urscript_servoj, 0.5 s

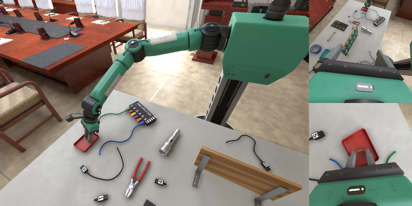R joints 69 69 -91 58 -94 45 22, 633 -748 23, 37 -19 -91, -48 -88 -1, 31. L joints 60 43 -21 124 -79 89 -11, 475 144 435, 20 -76 -62, -98 -16 -12, 110. Torso joints 647. Base. Camera 901 -273 676, -68 -24 -70, -32 95 -1
servoj([1.2058, 1.2111, -1.5953, 1.0210, -1.6453, 0.7776, 0.3886]) # right
rq_move(183) # right
servoj([1.0537, 0.7508, -0.3660, 2.1697, -1.3794, 1.5536, -0.1944]) # left
rq_move(0) # left
set_torso([0.647])
set_base([0.000, 0.000, 0.0000])

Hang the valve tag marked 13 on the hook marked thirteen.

servoj([1.2076, 1.2122, -1.5939, 1.0216, -1.6446, 0.7816, 0.3870]) # right
rq_move(153) # right
set_base([0.000, 0.000, 0.0002])
